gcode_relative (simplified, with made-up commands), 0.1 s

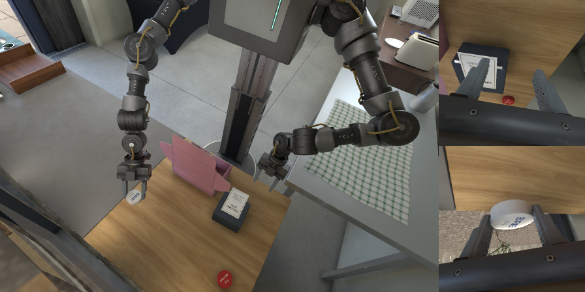R 721 -101 117, 54 29 -79, -47 88 0, 54. L 417 297 144, 34 -1 -94, 4 100 0, 61. Base. Camera 901 270 895, -57 -23 -79, -50 86 11

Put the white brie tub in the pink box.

T1 G91 G1 X-7.3 Y-7.7 Z-3.3 A-0.5 B0.2 C1.2 S51.9
T2 G91 G1 X1.7 Y-1.8 Z8.8 A0.6 B-0.2 C-2.0 S58.2
